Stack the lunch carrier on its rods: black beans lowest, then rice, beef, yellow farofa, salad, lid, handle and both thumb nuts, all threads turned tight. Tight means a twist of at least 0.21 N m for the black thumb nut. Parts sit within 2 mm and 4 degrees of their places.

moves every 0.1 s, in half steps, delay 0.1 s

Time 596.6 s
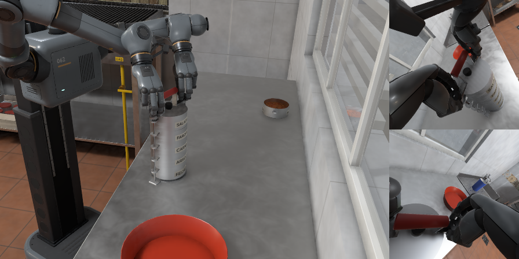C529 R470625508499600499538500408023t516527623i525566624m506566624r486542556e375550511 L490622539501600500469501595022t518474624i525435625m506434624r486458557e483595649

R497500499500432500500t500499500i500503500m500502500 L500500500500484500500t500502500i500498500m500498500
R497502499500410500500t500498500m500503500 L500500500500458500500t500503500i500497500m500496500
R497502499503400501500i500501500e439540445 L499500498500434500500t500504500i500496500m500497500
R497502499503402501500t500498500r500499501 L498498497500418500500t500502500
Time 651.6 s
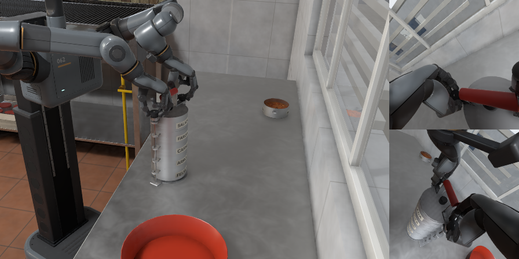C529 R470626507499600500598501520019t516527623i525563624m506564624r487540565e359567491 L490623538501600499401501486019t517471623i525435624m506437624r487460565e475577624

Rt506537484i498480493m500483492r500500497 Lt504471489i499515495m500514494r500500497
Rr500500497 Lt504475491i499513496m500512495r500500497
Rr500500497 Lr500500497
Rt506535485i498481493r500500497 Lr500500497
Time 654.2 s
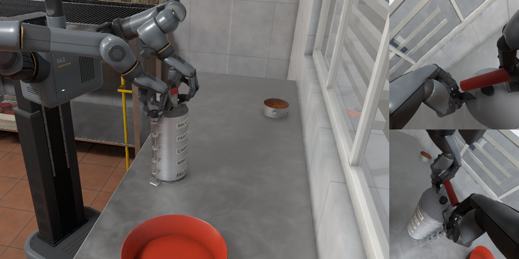C529 R470626507499600500598501520019t516528623i525563625m506563624r486543556e359567491 L490623538501600499402502520018t518470623i525434624m506437624r486457557e477578632

L498498501498512501500
Lt501469487m500515493
hold
R500498500
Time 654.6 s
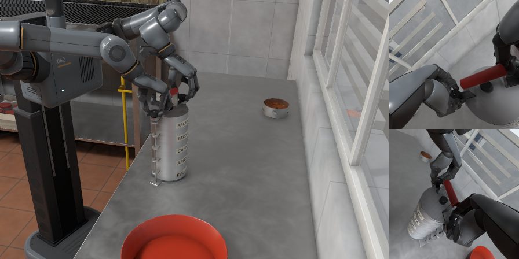C529 R470626507499600500598501520019t516528623i525563625m506563624r486543556e359567491 L490623538501600499404501527018t518470623i525435624m506437624r486457557e478579635

hold
L498498501500502500500
L498498501500512500500
L498498501500520500500
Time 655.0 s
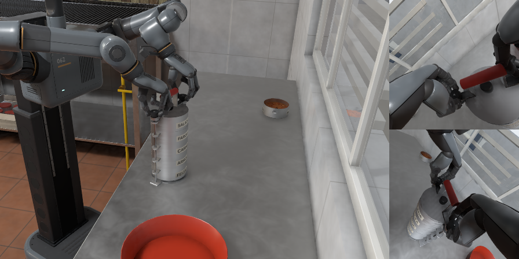C529 R470626507499600500598501520019t516528623i525563625m506563624r486543556e359567491 L490623538501600499404501528018t517470623i525435624m506437624r486457557e478579635

L498498501500522500500
L498498501500522500500
L498498501501518502500
L498498501501512502500
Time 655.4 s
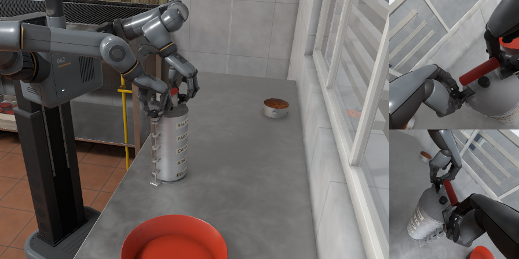C529 R470626507499600500598501520019t516528623i525563625m506563624r486543556e359567491 L490623538501600499410502543018t517470623i525435624m506437624r486457557e479580638

hold
hold
L498498501500506500500
L498498501500512500500
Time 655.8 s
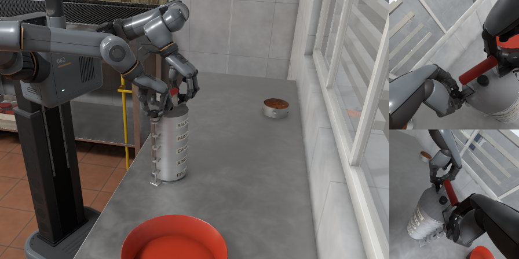C529 R470626507499600500598501520019t516528623i525563625m506563624r486543556e359567491 L490623538501600500411501546018t517470623i525435624m506437624r486457557e479580639

L498498501498512501500
L498498501498512501500
L498498501500510500500
hold
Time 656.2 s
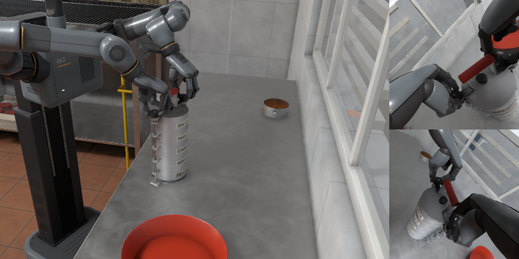C529 R470626507499600500598501520019t516528623i525563625m506563624r486543556e359567491 L490623538501600499416501554018t517470623i525435624m506437624r486457557e479581641

hold
L498498501500502500500
hold
Lt500470487
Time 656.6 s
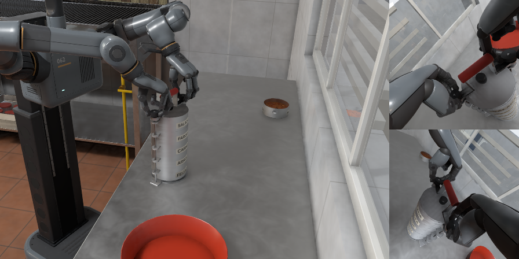C529 R470626507499600500598501520019t516528623i525563625m506563624r486543556e359567491 L490623538501600499417501555018t517470623i525435624m506437624r486457557e479582642

R498498501500506500500 L498498501500498500500
R498498501500516500500 L498498501500496500500
R500498500500522500500e498482511 L498498501500494500500
R500498500500522500500 L498498501501492502500
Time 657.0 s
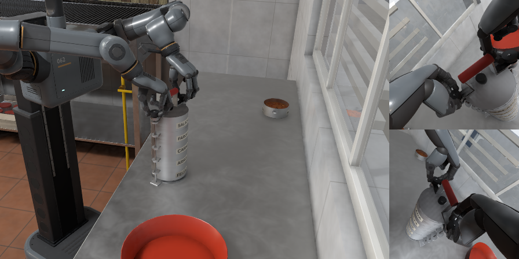C529 R470626507499600501599501513019t516528623i525563625m506564624r486543556e358567491 L490623538501600499415502553018t516470623i525435624m506437624r486457557e479581641

R500498500500520500500 L498498501501494502500
R499498498500514500500 L498498501500496500500t503469487m500517492
R499498498497508499500t506530488i499485494m500486494
hold
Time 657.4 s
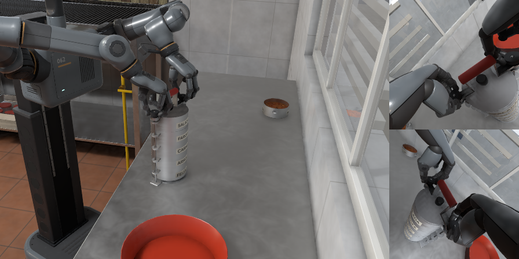C529 R470626508499600501600501501019t515528623i525562624m506564624r486543556e358564493 L490623538501600499413501549018t515470623i525435624m506436624r486457557e479581640

R499498498500502500500
hold
hold
R498498497500512500500
R498498497500522500500
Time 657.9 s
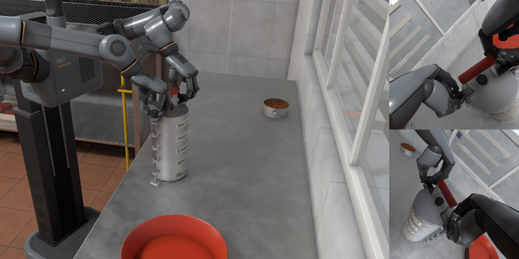C529 R470626508499600500600501500018t515528623i525562624m506564624r486543556e358564493 L490623538501600499413501549018t515470623i525435624m506436624r486457557e479581640

R498498497500524500500
R498498497500522500500
R498498497500518500500t508531488
R499498498498512501500
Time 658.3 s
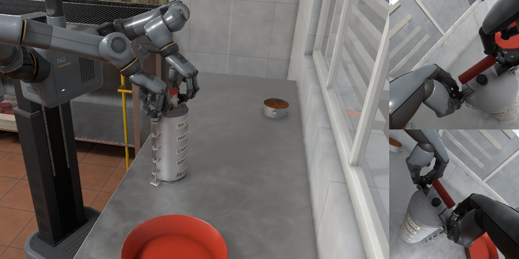C529 R470626508499600501599501484018t514528623i525562624m506564624r486543556e358562494 L490623538501600499413501549018t515470623i525435624m506436624r486457557e479581640

hold
hold
Rt507523492i499489496m500489495 L498498501t503476491i499514495m500513494
R498498497500498500500t502508498i500496499m500496499 L497498499t501492498i500505499m500505498
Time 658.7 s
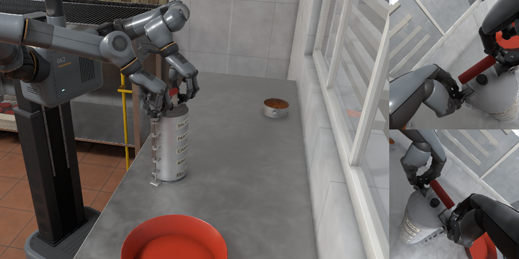C529 R470626508499600500598501480018t514528623i525562624m506564624r486543556e359562495 L490623538501600499413501549018t515470623i525435624m506436624r486457557e479581640

R498498497500482500500t500499500i500501500m500501500 Lt500501500i500499500m500499500
R498498497500462500500t500499500i500501500m500501500 L497500499500494500500i500499500m500499500
R496498498500450500500t500499500i500502500m500502500e498518487 L499500498500468500500t499501500i500499500m500498500
R496498498500450500500t500499500i500502500m500502500 L499500498500438500500t500502500i500498500m500498500
